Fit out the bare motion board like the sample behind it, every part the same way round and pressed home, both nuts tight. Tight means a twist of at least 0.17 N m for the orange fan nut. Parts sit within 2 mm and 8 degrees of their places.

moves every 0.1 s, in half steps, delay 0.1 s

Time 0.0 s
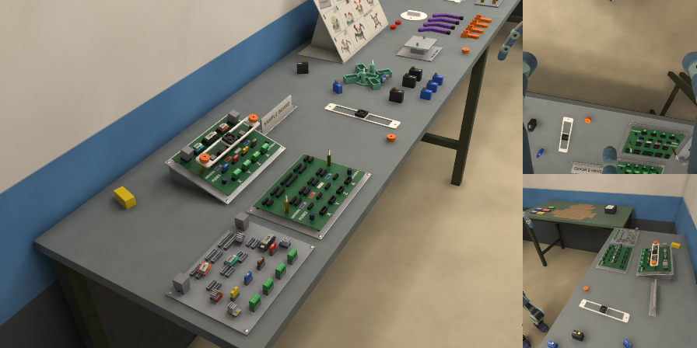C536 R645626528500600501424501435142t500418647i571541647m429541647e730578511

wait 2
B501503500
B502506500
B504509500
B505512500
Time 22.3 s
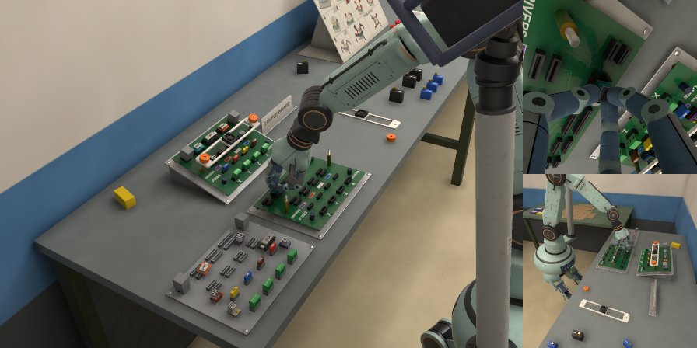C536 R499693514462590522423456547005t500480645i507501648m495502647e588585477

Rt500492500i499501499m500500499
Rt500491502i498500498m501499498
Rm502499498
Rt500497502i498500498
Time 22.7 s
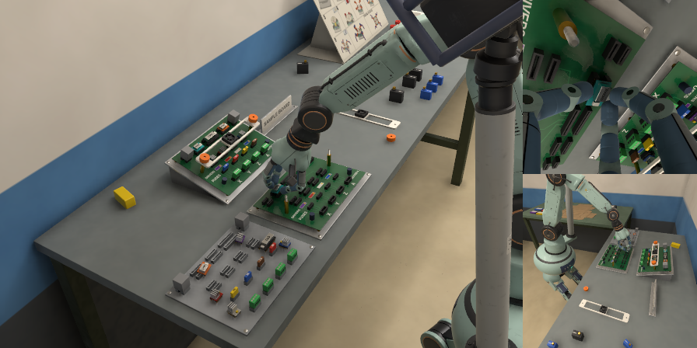C536 R498693515462590522424456547014t500471645i508504648m493504647e588585477

Ri498499498
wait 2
R500496500
R500492500499500498500
R501492502496500493500
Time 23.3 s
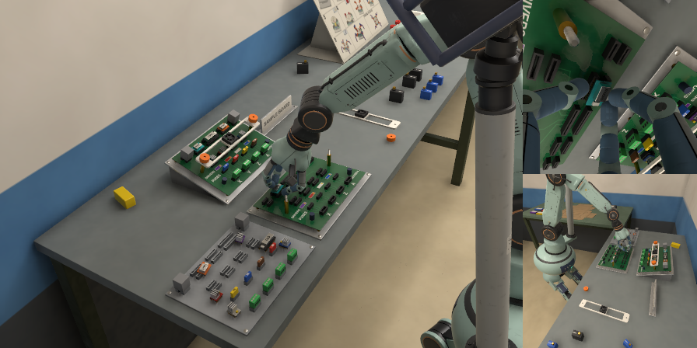C536 R498693515462590522424456547015t500468647i507503646m494503646e588585477

R504496505490500482500
R509500508474500457500
R514500507462500436500
R508506504469500450500
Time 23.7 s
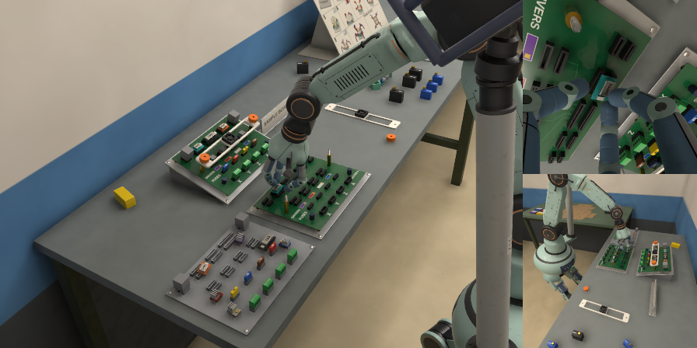C536 R500692516478597513418474551015t500468647i507503646m494503646e584587479

R503514500
R503518497499500496500
R504524499
R501532502
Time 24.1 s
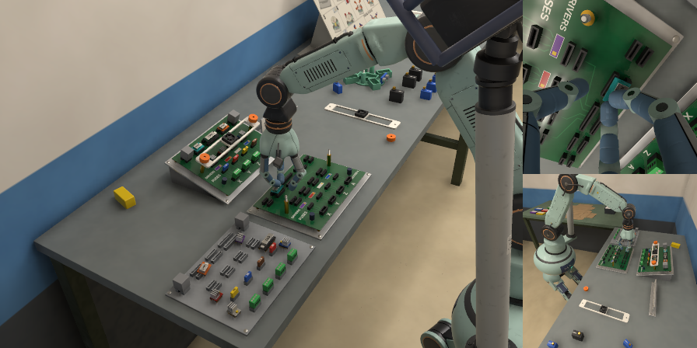C536 R502693515499600500415499553015t500468647i506504645m493503646e574593484

R504536502
R504532502m503501499
R506528501m502501500
R506514501i501501502
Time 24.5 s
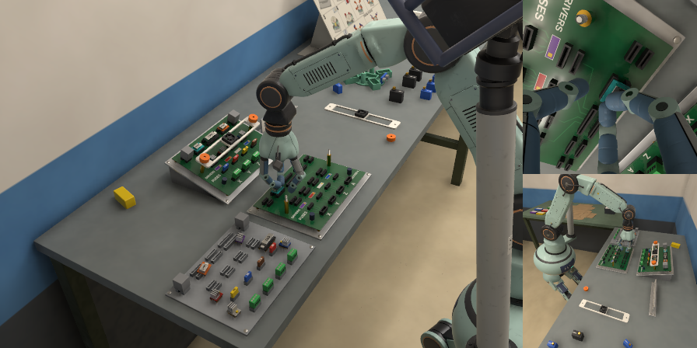C536 R501695515498600501415498553013t500468647i504502642m492502645e574594484

R506498501
R506484501
R503472500
R500470500
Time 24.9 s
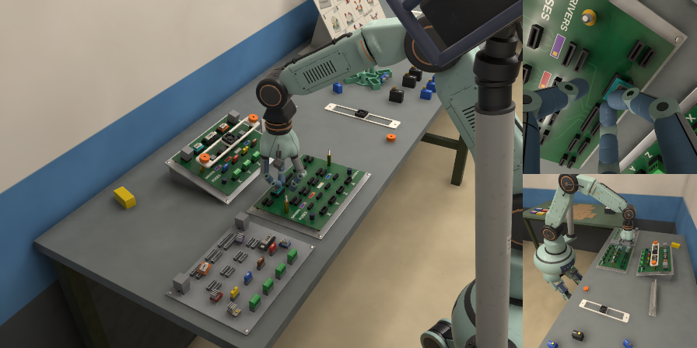C536 R502693516500600500415500553015t500468647i506503644m492503646e575593484

R500478500
R500490500
R500496500
hold
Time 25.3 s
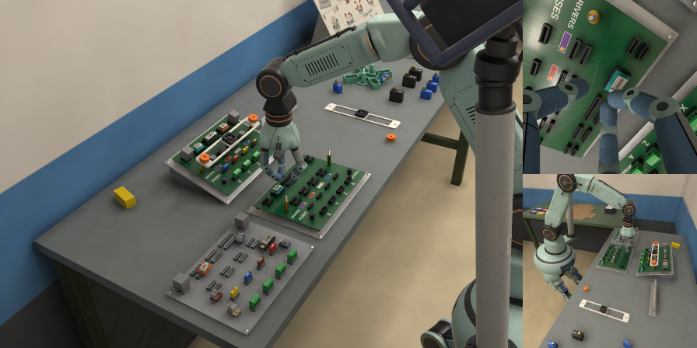C536 R502688516500600500415500553015t500468647i506503644m493503646e576592483

hold
R488492486
R475484467500496503500
R458488441501492504500
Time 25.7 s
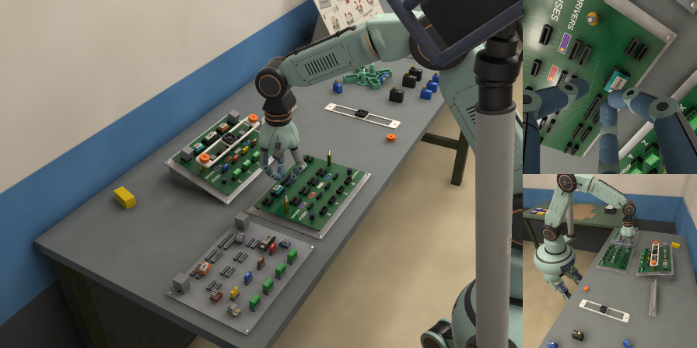C536 R502688515500600500415500553015t500468647i506503644m493503646e576592482

R445494418501492504500
R435498406501490504500
R429498400502488506500
R430502397501490507500
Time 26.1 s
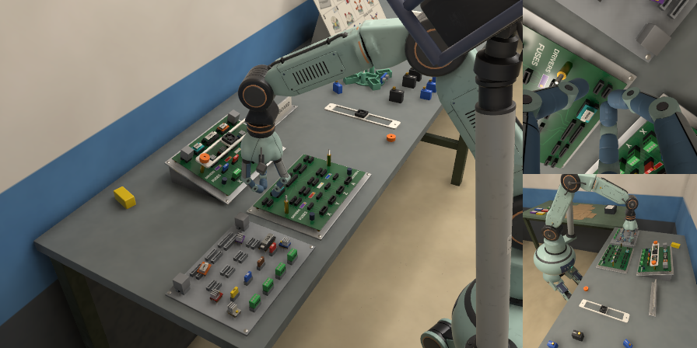C536 R490686498497600501412497547015t500468647i506503644m493503646e571593478

R428502396501490507500
R428504398502490506500
R428508398502490506500
R432510403501488507500
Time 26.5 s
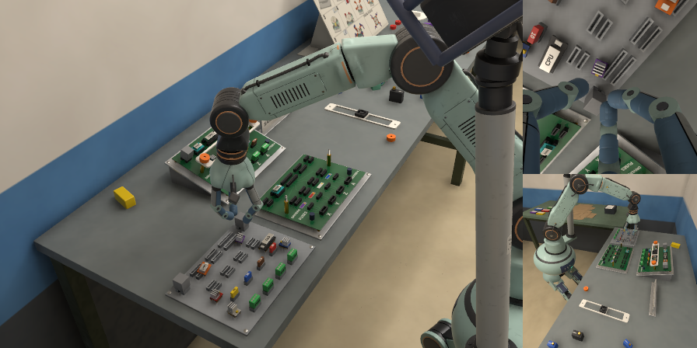C536 R474686476492600503409492540015t500468647i506503644m493503646e562598470

R438512411501490507500
R452520433501492504500
R467526454501494504500
R485518479
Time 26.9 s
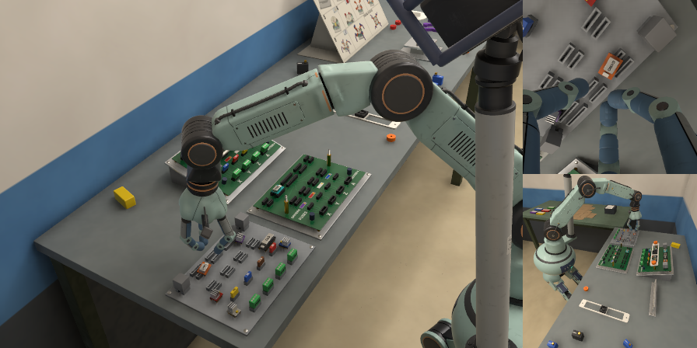C536 R460689457489599504406488533015t500468647i506503644m493503646e552606462

R496506495
hold
R500500500
R500502500
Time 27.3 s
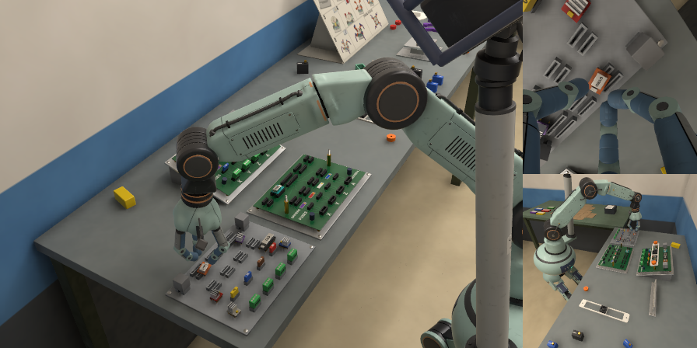C536 R458691454487599504406487532015t500468647i506503644m493503646e550607461

R498516501502502499500
R496530501
R494534499502502499500
R496526501
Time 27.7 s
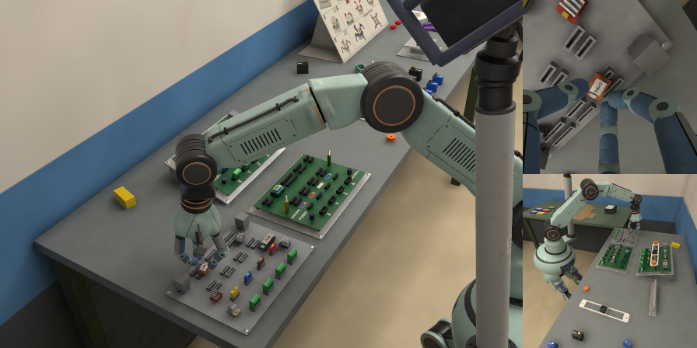C536 R458696454488599505406487533015t500468647i506503644m493503646e549609460

R498514501
hold
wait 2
Rt500505500i500501502m504499500
hold
